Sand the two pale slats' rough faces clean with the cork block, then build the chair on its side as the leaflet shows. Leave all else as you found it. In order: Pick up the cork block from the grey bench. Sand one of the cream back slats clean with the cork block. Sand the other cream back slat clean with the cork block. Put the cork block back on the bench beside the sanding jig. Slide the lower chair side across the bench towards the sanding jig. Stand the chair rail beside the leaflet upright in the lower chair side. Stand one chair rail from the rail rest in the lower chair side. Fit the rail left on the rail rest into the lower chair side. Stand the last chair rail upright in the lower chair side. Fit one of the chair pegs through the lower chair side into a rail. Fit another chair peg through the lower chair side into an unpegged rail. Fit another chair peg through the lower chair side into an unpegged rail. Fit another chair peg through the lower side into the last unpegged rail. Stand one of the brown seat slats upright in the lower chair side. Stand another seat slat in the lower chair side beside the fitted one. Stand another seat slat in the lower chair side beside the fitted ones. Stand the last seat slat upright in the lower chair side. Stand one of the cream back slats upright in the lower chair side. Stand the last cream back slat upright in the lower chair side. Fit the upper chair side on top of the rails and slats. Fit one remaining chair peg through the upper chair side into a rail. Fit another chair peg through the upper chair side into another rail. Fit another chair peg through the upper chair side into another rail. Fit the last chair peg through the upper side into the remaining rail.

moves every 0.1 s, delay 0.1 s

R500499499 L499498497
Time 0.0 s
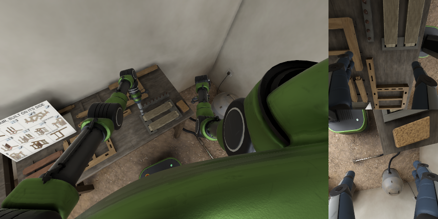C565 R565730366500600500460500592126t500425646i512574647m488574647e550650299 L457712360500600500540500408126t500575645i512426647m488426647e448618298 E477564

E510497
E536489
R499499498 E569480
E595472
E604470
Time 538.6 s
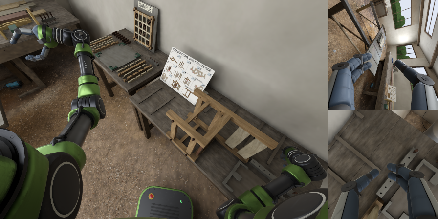C555 R665694293546589496491501400018t500482645i512517646m488517646e562659239 L349586387414526457463409519052t500535645i512466646m488466647e426614328 E508555

R522531445497513482500
R522531445496513483500
R520531444496514483500
R518529447495513484500
R512521462496509489500
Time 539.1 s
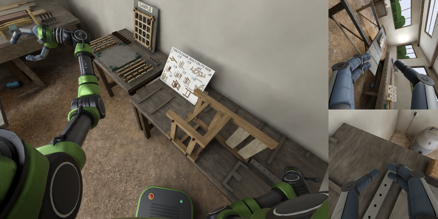C555 R675707270564575481472500404018t500482645i512517646m488517646e553659235 L349586387414526457463409519052t500535645i512466646m488466647e426614328 E508555

R506510480498505494500
R502503493
hold
hold
R500503500
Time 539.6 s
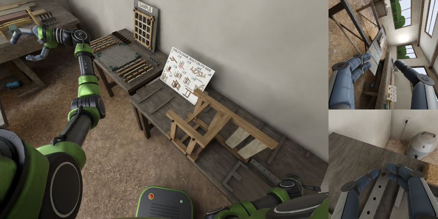C555 R676709265567571477468500405018t500482645i512517646m488517646e552659235 L349586387414526457463409519052t500535645i512466646m488466647e426614328 E508555

R501507501
R501510501
R501511500
R500511499
R500510499
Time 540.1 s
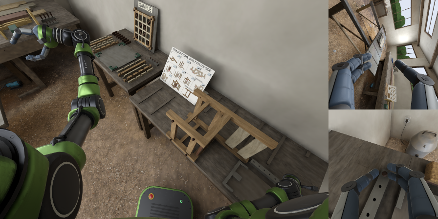C555 R676713265567571477468500405018t500482645i512517646m488517646e553659235 L349586387414526457463409519052t500535645i512466646m488466647e426614328 E508555

R500509499
R500507499
hold
hold
hold
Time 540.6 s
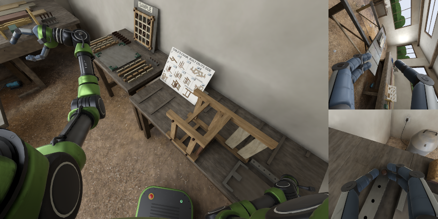C555 R676715265567571477468500405018t500482645i512517646m488517646e553659235 L349586387414526457463409519052t500535645i512466646m488466647e426614328 E508555

Rt500504500i500496500m500497500
Rt500505500m500496500
Ri500496500m500496500
Rt500505500i500495500m500496500
Rt500505500m500496500
Rt500505500i500495500m500496500
Rt500501500i500499500m500499500
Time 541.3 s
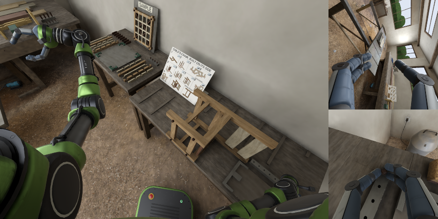C555 R676715265567571477468500405006t500488646i512511647m488512647e553659235 L349586387414526457463409519052t500535645i512466646m488466647e426614328 E508555

R500501499t500504497i500496498m500497498
Rt500508496i500494497m500494497
Rt500510496i500493497m500493497
Rt500509496
hold
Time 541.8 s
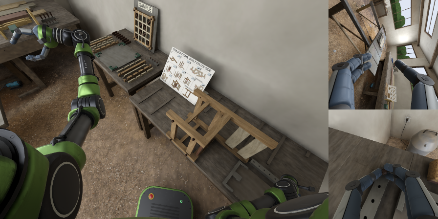C555 R676716265567571477468500405003t500490645i512510646m488511646e553659235 L349586387414526457463409519052t500535645i512466646m488466647e426614328 E508555

hold
Rt500504499i500496499m500496499
Rt500500501i500499500m500499500
Rt500498500i500502500m500502500
Rt500497500i500503500m500503500
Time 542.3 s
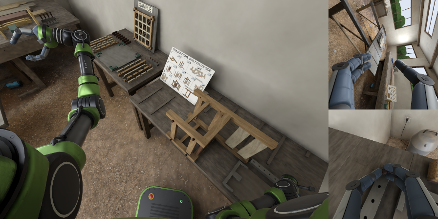C555 R676715265567571477468500405005t500489645i512511647m488512646e553659235 L349586387414526457463409519052t500535645i512466646m488466647e426614328 E508555

Rt500496500i500504500m500504500
Rt500496500i500504500m500504500
Rm500505500
hold
Rm500504501
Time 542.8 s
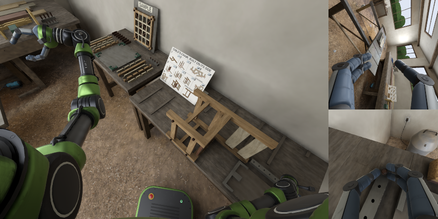C555 R676716265567571477468500405014t500484645i512516647m488516646e553659235 L349586387414526457463409519052t500535645i512466646m488466647e426614328 E508555

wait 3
R501500499
R502500498
hold
R502499498
hold
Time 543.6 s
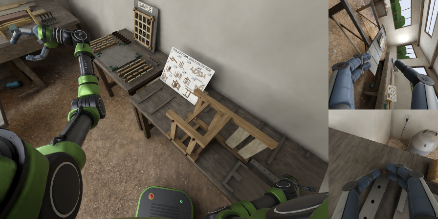C555 R677715265567571477468500405016t500484645i512516647m488518646e553659235 L349586387414526457463409519052t500535645i512466646m488466647e426614328 E508555

Rm500501500
R501500499m500499500
Rt500499500i500501500m500498500
hold
Rt500498500
Rt500504500i500495500m500495500
hold
Ri500495500m500495500
Rt500504500i500495500m500495500
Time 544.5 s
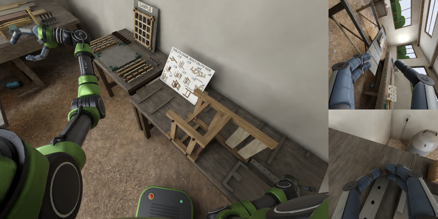C555 R677715265567571477468500405010t500486645i512513647m488513647e554659235 L349586387414526457463409519052t500535645i512466646m488466647e426614328 E508555

Rt500504500i500495500m500495500
Rt500499500i500495500m500499500
Rt500501499i500499499m500498499
Rt500505498i500498498m500495498
Rt500509497i500496498m500493498
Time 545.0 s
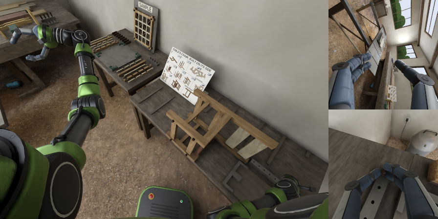C555 R677715265567571477468500405006t500487645i512509646m488512647e554659235 L349586387414526457463409519052t500535645i512466646m488466647e426614328 E508555

hold
Rm500493498
Rt500506498m500493497
hold
hold
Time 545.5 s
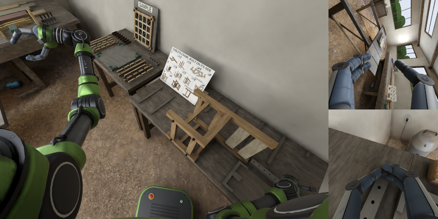C555 R677715265567571477468500405003t500489645i512508646m488512647e554659235 L349586387414526457463409519052t500535645i512466646m488466647e426614328 E508555

R501498499499500497500
R501496499498500494500
R501494499497500491500
R501494498497500491500
R502495497498500493500
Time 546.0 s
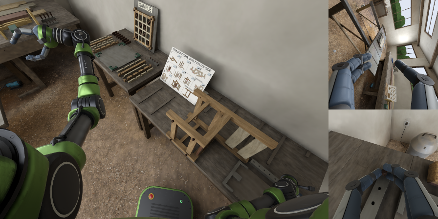C555 R677714265572565476468500405003t500489645i512508646m488511647e552659234 L349586387414526457463409519052t500535645i512466646m488466647e426614328 E508555

R504495497
R504494497
R504493498
R502489498
R501486498
